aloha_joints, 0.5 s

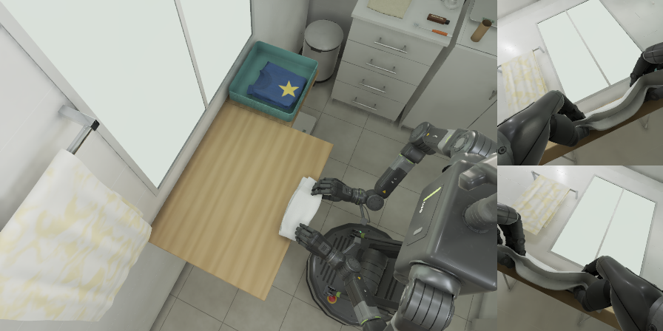R joints 15 34 -86 90 -92 -68 137, 358 -75 16, 80 32 -50, 53 2 85, 5, tips 17 43 121, 21 64 126, 4 63 125, -13 60 122, -28 59 109. L joints -11 24 -49 91 -117 -48 139, 351 74 19, 83 -26 -50, -52 -2 -85, 6, tips 15 -32 125, 21 -52 126, 2 -53 126, -13 -51 122, -27 -49 110. Torso joints 389. Base. Camera 329 426 1405, 22 -33 -92, -88 -47 -4
[-0.187, 0.410, -0.857, 1.581, -2.041, -0.845, 2.433, 0.06, 0.015, -0.032, 0.125, 0.021, -0.052, 0.126, 0.002, -0.053, 0.126, -0.013, -0.051, 0.122, -0.027, -0.049, 0.110, 0.260, 0.598, -1.499, 1.566, -1.609, -1.194, 2.384, 0.05, 0.017, 0.043, 0.121, 0.021, 0.064, 0.126, 0.004, 0.063, 0.125, -0.013, 0.060, 0.122, -0.028, 0.059, 0.109, 0.389, 0.000, 0.000, 0.000]

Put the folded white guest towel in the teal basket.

[-0.185, 0.412, -0.851, 1.589, -2.030, -0.833, 2.426, 0.00, 0.019, -0.070, 0.109, 0.019, -0.030, 0.116, 0.004, -0.042, 0.120, -0.012, -0.046, 0.120, -0.027, -0.049, 0.109, 0.261, 0.605, -1.495, 1.588, -1.598, -1.186, 2.369, 0.00, 0.019, 0.064, 0.111, 0.020, 0.044, 0.119, 0.005, 0.054, 0.121, -0.012, 0.057, 0.121, -0.028, 0.059, 0.109, 0.389, 0.000, 0.000, 0.000]
